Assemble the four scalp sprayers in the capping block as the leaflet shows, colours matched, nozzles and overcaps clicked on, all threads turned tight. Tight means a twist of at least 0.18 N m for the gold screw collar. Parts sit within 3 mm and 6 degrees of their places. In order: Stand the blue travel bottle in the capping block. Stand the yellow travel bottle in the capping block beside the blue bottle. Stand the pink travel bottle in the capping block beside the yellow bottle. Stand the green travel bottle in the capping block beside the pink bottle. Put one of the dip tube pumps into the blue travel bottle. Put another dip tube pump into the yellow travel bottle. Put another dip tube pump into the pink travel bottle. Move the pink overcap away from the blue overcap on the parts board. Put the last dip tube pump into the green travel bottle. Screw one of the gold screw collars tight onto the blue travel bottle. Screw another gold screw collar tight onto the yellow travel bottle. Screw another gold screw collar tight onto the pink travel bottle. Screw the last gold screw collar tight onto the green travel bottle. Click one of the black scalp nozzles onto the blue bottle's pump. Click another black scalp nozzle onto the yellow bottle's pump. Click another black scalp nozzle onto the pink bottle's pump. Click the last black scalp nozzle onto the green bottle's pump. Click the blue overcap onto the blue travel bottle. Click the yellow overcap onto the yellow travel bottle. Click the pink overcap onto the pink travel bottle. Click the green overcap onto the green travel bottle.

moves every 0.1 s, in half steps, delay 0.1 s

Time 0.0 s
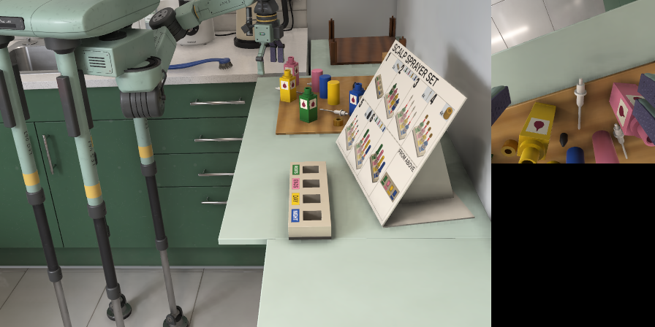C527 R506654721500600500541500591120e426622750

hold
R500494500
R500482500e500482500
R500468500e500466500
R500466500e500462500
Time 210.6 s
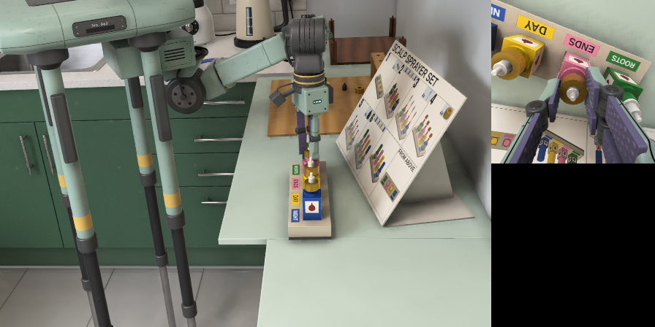C527 R524646552500600500482500598026e528609640

R500500500500626500500e509526489
R500502500500626500500
R500500500501626498500e505518491
R500500500501624498500e498498499
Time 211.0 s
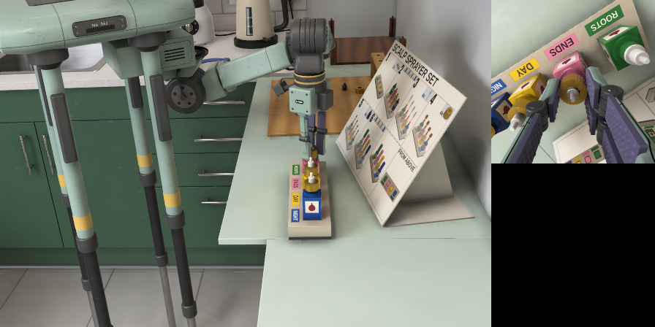C527 R524647552500600499574501567026e530616638

R500500500501626498500e498496499
R502500501500624500500e499496502
R502500501500624500500e499496502
R502500501501622498500
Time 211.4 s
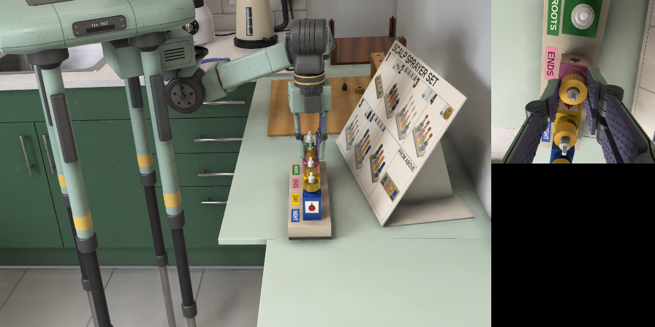C527 R524647552499600500599501484026e530615638

R500500500500626497500e500498500
R500500500500628497500e499494502
R502500501498624499500e501502498
R502500501500624500500e499498502
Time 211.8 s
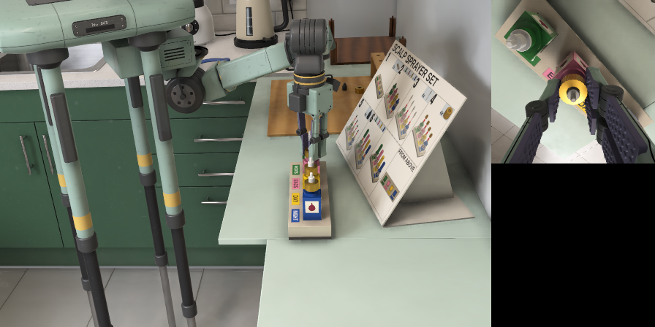C527 R524647552500600500548500412026e531616637

R501500498500622500500e499496502
R501500498498624499500e500500500
R500500500498626499500e499496502
R500500500498624499500e500500500
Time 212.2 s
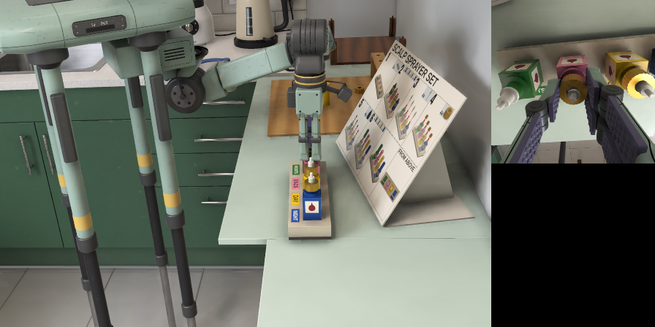C527 R524647552499600500462500408026e530615638

R500500500498624499500e500500500
R500500500500616500500e499494502
R500500500501574498500
hold
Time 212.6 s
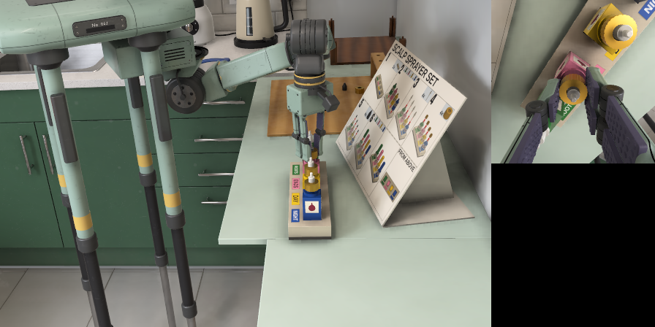C527 R524647552500600500409500459026e530615638

R502500501500506500500
hold
hold
R500500500501498498511
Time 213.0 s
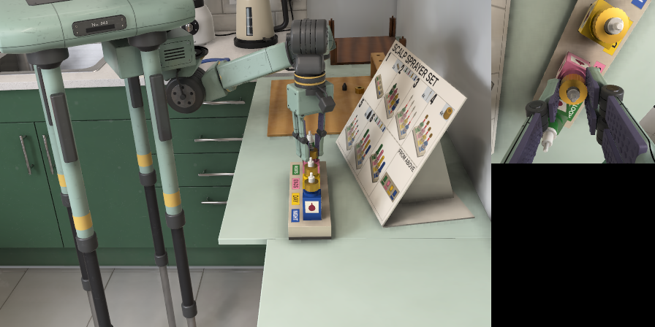C527 R524647552499600500408499462026e530615638

hold
hold
hold
R500500500500492500500
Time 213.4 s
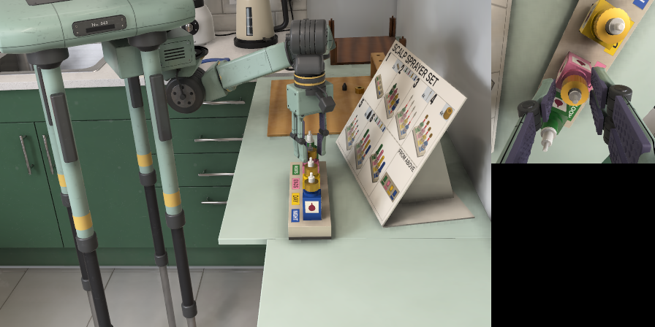C527 R524647552500600500408500461037e530615638

R500500500500452500500e497488508
R500500500500406500500
R500500500500382500500e491472511
R500500500500374500500
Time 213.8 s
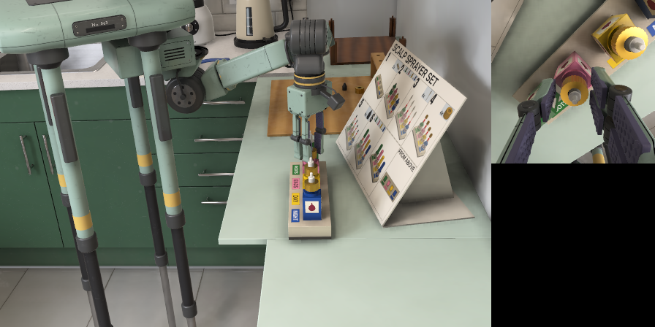C527 R524647552500600500434500425037e530613638

R500498500500374500500e487466510
R500500500500376500500
R500500500500378500500e495490503
R500500500500376500500
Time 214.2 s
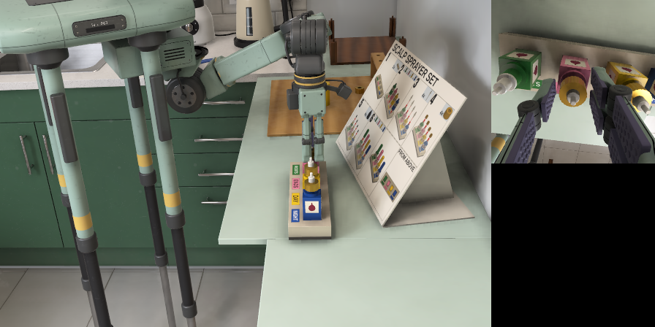C527 R524647552500600500529500404037e527607640

R500500500500378500500e500500500
R500500500500374500500
R500500500500376500500e503504500
R500500500500376500500
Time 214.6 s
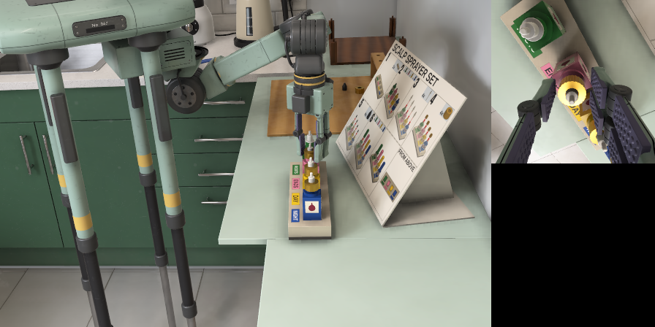C527 R524647552500600500593500462037e527606641

R500500500500374500500e500500500
R500500500500374500500e500500500
R500500500500374500500e501504498
R500500500500376500500e501502498
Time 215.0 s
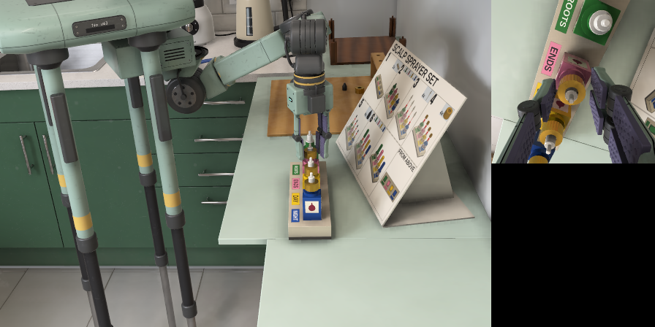C527 R524647552500600500587500550037e527606641

R500500500500378500500e501502498
R500500500500378500500e501502498
R500500500500376500500
R500500500500376500500e500500500
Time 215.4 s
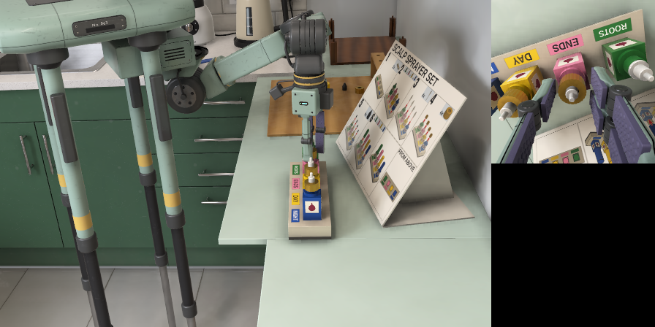C527 R524647552500600500515500599037e527606640

R500500500500376500500
R500500500499382502463e504510498
R500500500500426500500
R500500500500472500500
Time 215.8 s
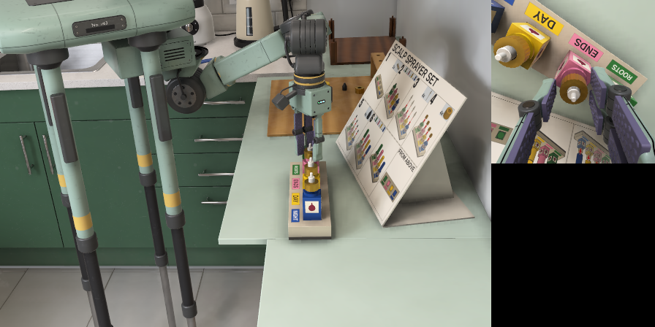C527 R524647552500600500443500582030e527607640

hold
hold
hold
R500500500500500500500
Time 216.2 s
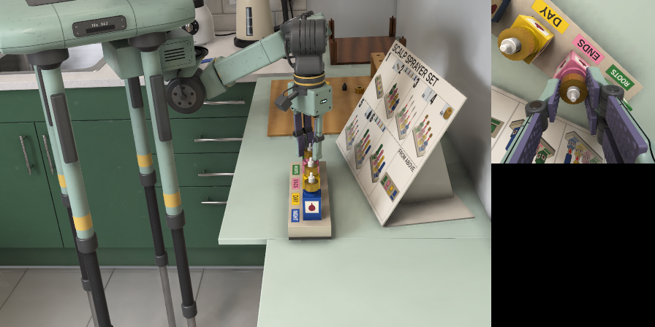C527 R524647552500600500442500581026e527607640

hold
R500500500500508500500
R500500500500550500500
R500500500500596500500
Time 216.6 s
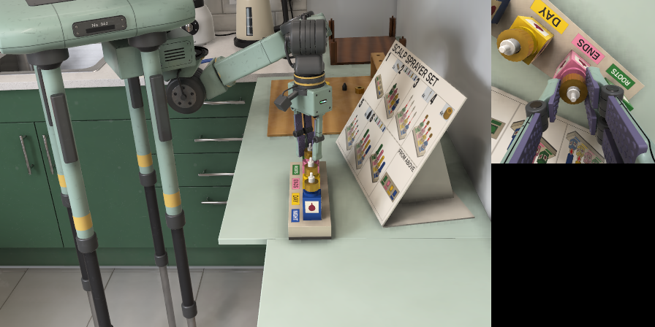C527 R524647552500600500446500584026e527607640

R500500500500618500500e512530492
R500500500500624500500
R500500500500626500500e507524491
R500500500501624498500
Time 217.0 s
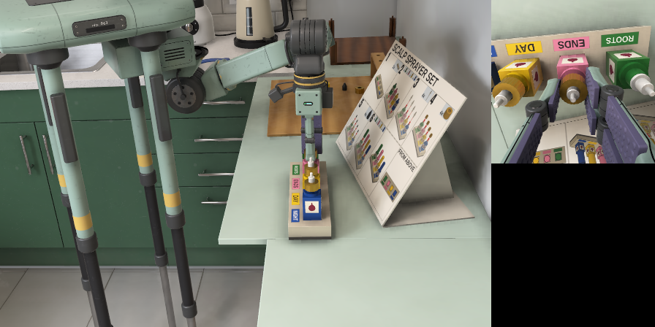C527 R524647552500600499527501596026e530613639

R500500500501624498500e501504496
R500500500501624498500e498496499
R502500501500626500500e500500500
R502500501500624500500e499496502
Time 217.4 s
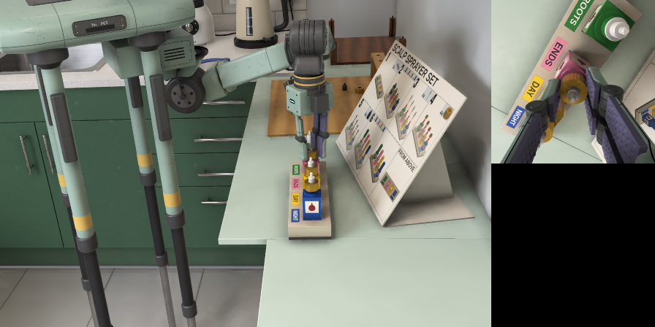C527 R524647552500600499596501528026e531616638

R502500501501626498500e498496499
R502500501500624497500e501504498
R502500501500624497500e499496502
R502500501500624497500e500498500
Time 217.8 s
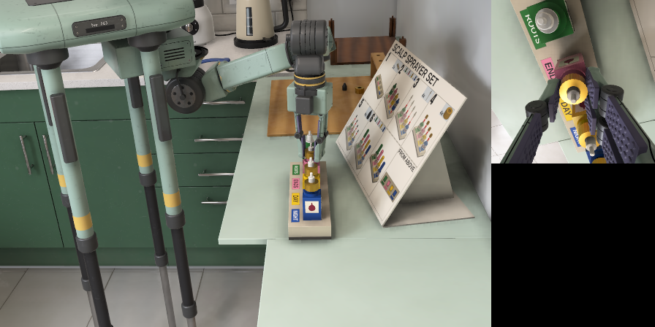C527 R524647552499600500582501442026e530616638

R502500501500624497500e500500500
R501500498500624500500e499496502
R501500498500626500500
R500500500498626499500e499494502
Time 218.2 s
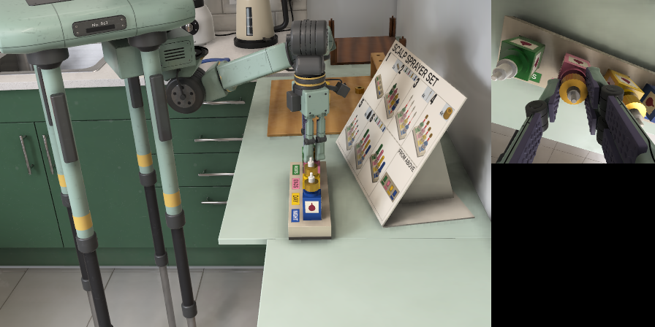C527 R524647552499600500518500402026e530616638

R500502500498626499500e498492506
R500500500498622499500
R500500500500624500500e500500500
R500502500500618500500e499494502
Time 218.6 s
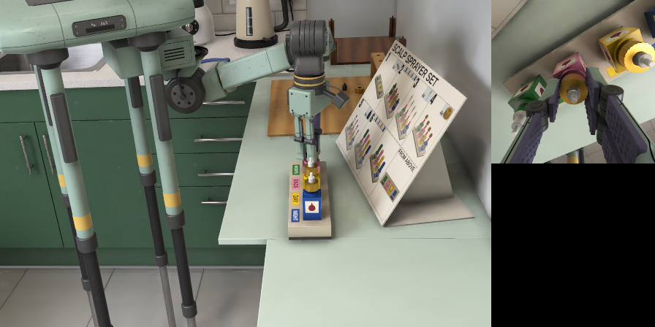C527 R524648552500600500425500434026e531616638

R500500500500574500500
hold
R500500500500504500500
R500500500
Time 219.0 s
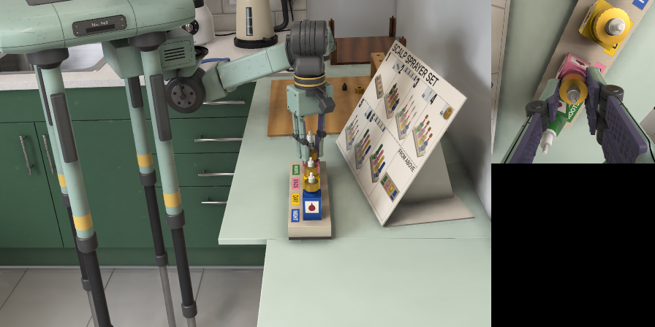C527 R524648552499600500408499461026e531616638

R500500500501500498511
hold
R500500500500500500500
hold
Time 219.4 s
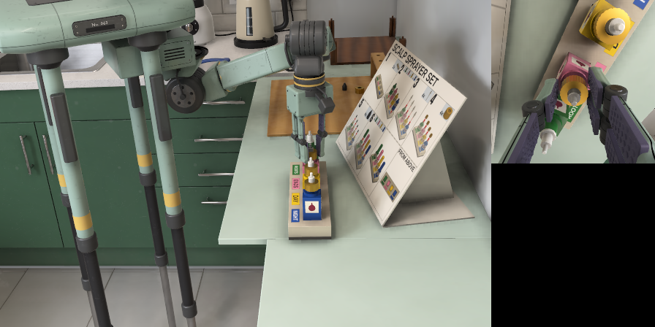C527 R524648552500600500408500461035e530616637

R500500500500492500500
R500500500500450500500e496488505
R500500500500406500500
R502500501500380500500e491472511
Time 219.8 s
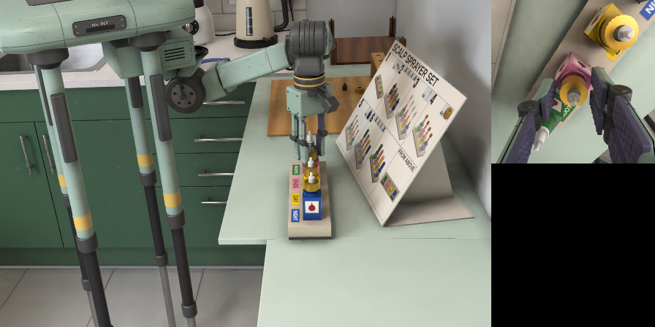C527 R524648552500600500426500433037e530614638

R500500500500374500500
R500498500500376500500e488468508
R500500500500376500500
R500500500500374500500
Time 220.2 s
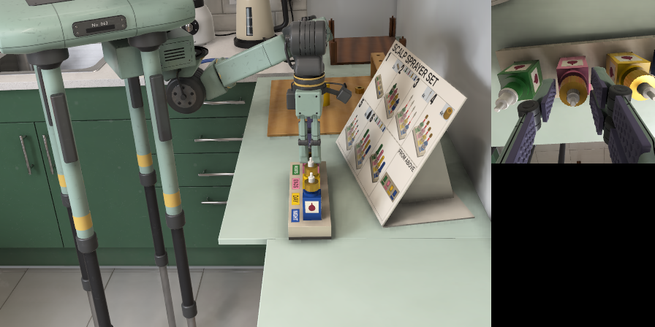C527 R524648552500600500494500400037e528609640

R500500500500374500500e496490502
R500500500500376500500
R500500500500376500500e500500500
R500500500500374500500
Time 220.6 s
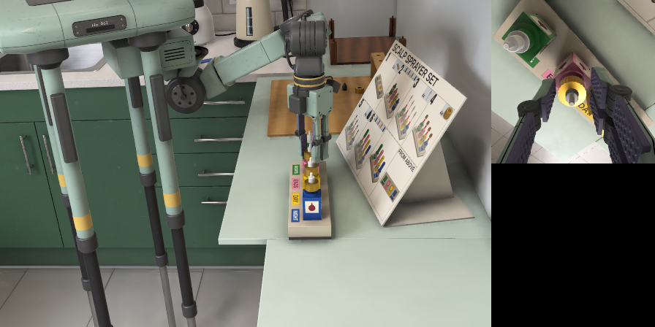C527 R524648552500600500582500443037e527606640

R500500500500376500500e503506500
R500500500500376500500
R500500500500374500500e502504501
R500500500500374500500
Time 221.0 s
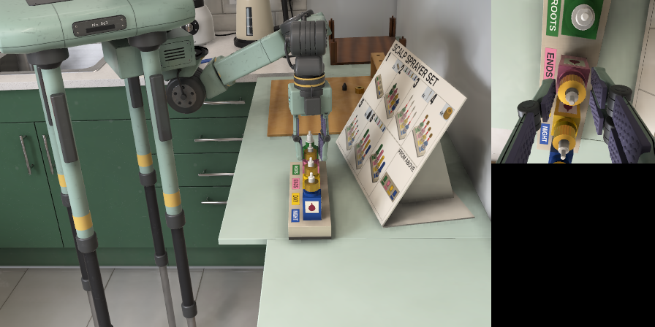C527 R524648552500600500598500518037e527606640

R500500500500376500500e503506500
R500500500500376500500
R500500500500376500500e503508500
R500500500500376500500
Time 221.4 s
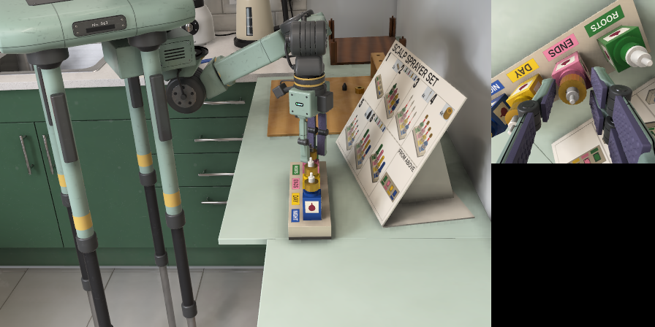C527 R524648552500600500538500593037e527606640

R500500500500374500500e500502500
R500498500500378500500e500498500
R500500500500382500463
R500500500500426500500
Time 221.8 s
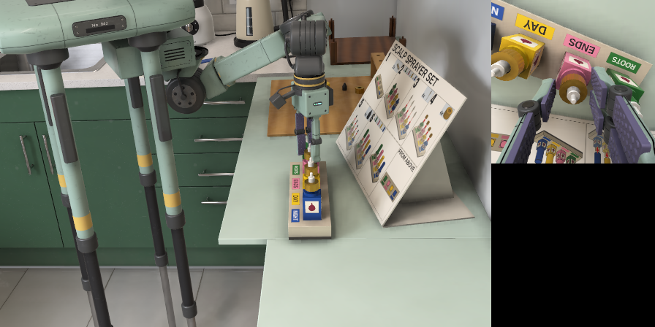C527 R524647552500600500462500592037e527606640

hold
hold
hold
hold
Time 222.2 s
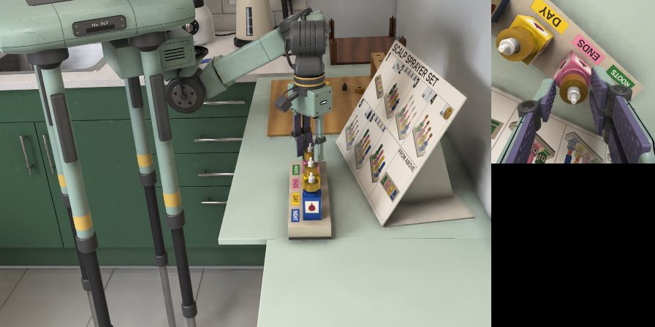C527 R524648552500600500442500581034e527605641

hold
hold
hold
hold
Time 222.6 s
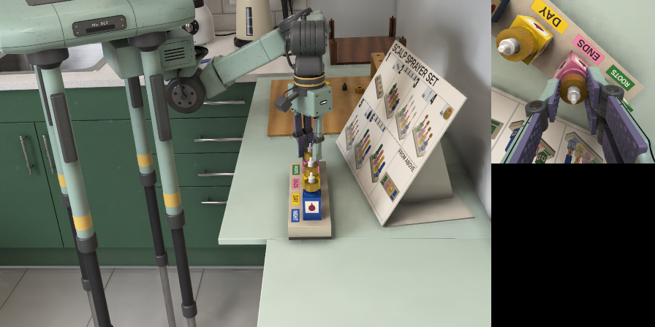C527 R524648552500600500442500581026e527605641

R500500500500506500500
R500500500500544500500
R500500500500580500500e508520496
R500500500500566500500
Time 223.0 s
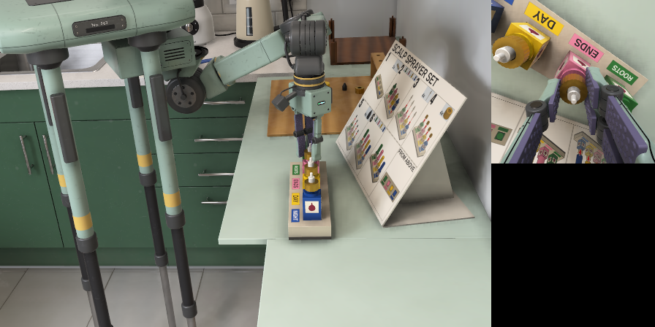C527 R524648552500600500468500595025e528607640

R500500500500526500500
hold
hold
R500500500500546500500
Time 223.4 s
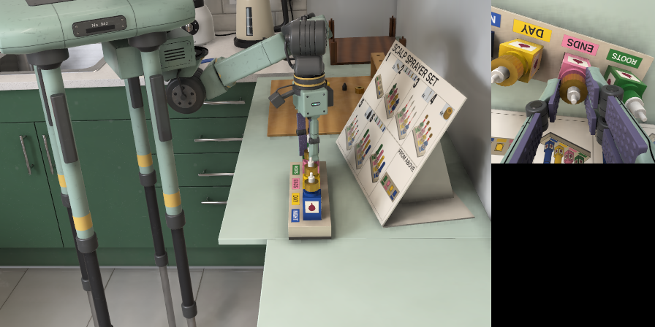C527 R524648552500600500479500598025e528608640

R500500500500592500500e509522492
R500502500500614500500
R500502500500612500500e507524491
R500502500500614500500
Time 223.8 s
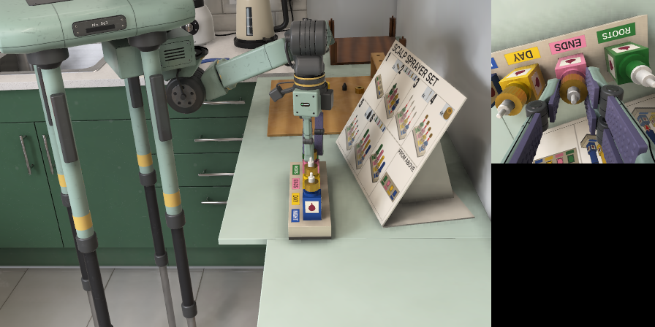C527 R524648552500600499549501587025e530613639

R500502500501614498500e506522489
R502502501501616498500e501502496
R502502501500616500500e499494502
R502502501500614500500
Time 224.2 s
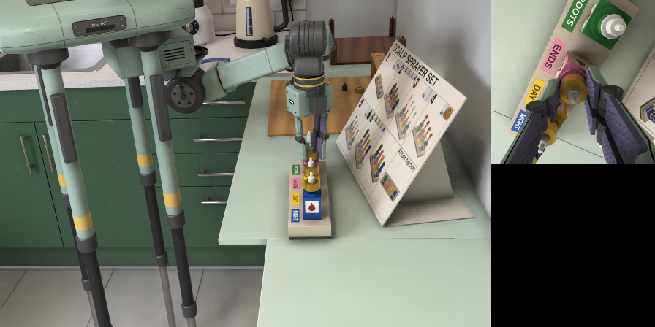C527 R524648552500600500594500533025e530616638

R502502501501616498500e500500500
R502502501501616498500e498492503
R502502501501614498500
R502502501500614500500e500500500
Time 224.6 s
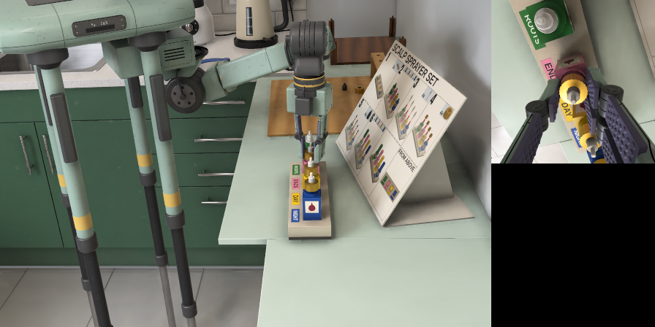C527 R524648552500600500583500444025e531616637

R503502500500616500500e498492503
R503502500498614499500
R502502501498612499500e502502501
R502502501498586499500e498486506
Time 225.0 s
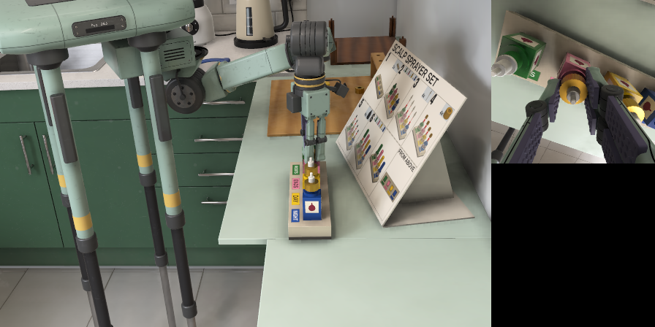C527 R524648552499600500515500401025e531617638

R500502500501560498500
R500502500501544498500
R501500498500542500500e500502497
R503500500500540500500
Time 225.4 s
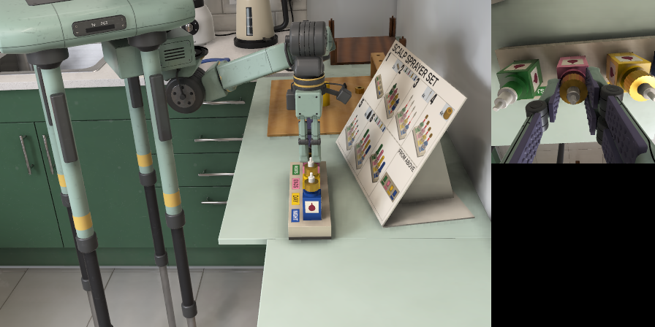C527 R524648552500600500478500402026e530616638

R500500500500542500500
R500500500500544500500
R500500500500544500500e499496504
R500500500500542500500e495482509
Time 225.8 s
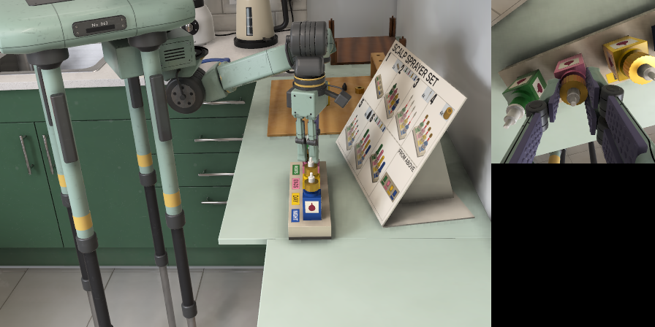C527 R524648552499600500453500412026e531617637

R500500500500540500500
R500500500500538500500e499498502
R500500500500532500500
R500500500498524499500
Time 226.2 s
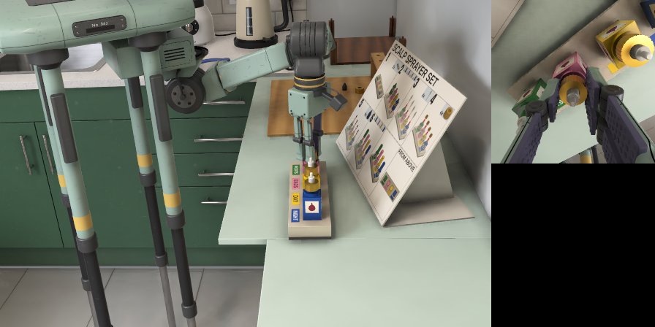C527 R524648552500600500432500427026e530615638

R500500500500520500500
R500500500500512500500
hold
hold
